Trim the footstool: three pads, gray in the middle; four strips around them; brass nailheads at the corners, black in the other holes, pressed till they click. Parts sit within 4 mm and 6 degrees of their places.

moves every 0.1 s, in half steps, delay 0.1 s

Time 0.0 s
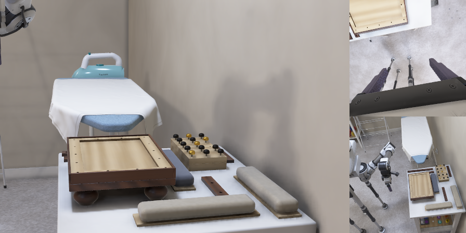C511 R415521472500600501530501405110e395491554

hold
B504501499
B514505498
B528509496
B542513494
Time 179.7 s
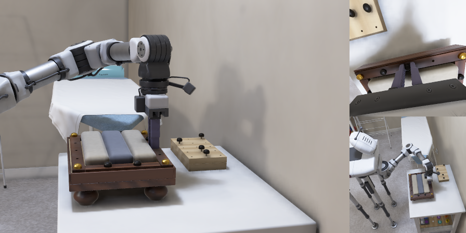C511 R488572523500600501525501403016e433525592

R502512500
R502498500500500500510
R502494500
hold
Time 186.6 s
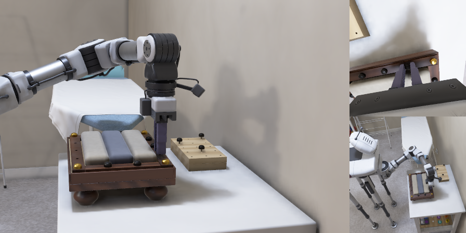C511 R493571507500600501525501403015e443523580

hold
R500516500
R500530500
R500532500
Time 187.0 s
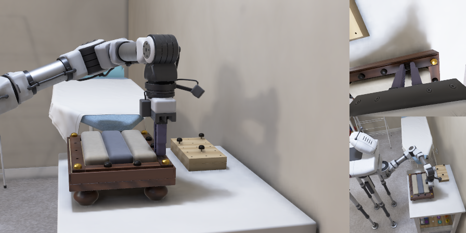C511 R493571507501600501525500403016e443523581

R500526500
R500510500
R500496500500500502510
R500494500
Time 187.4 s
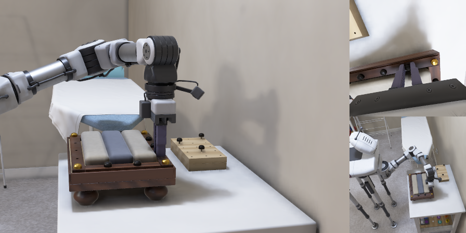C511 R493572507500600501525501403016e443523580

hold
hold
hold
hold
hold
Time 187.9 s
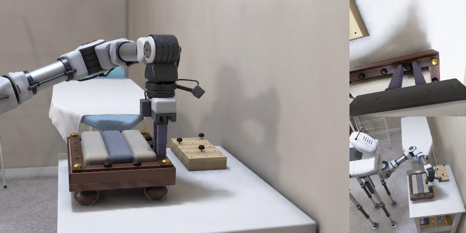C511 R493571507500600501525501403026e443523580

hold
R500488500
R500478500498500500481
R500482500
R500494500500500500500
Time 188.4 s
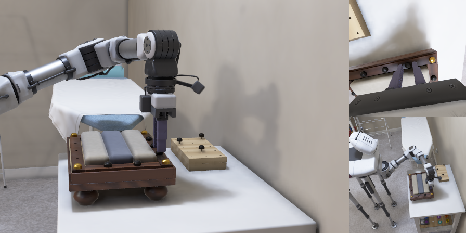C511 R493568507500600500525500403019e442522580

hold
hold
hold
R500502500
R500512500
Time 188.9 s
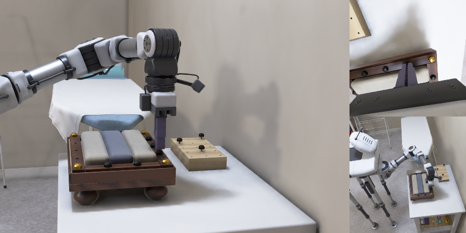C511 R493568507500600500525500403003e443522580

R500522500
R500530500
R500538500
R500540500
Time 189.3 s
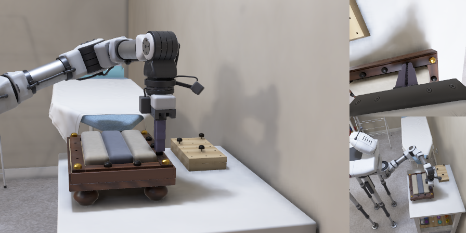C511 R493569507501600500525500403003e443523581

hold
hold
R500512502
R500488502
R502472504
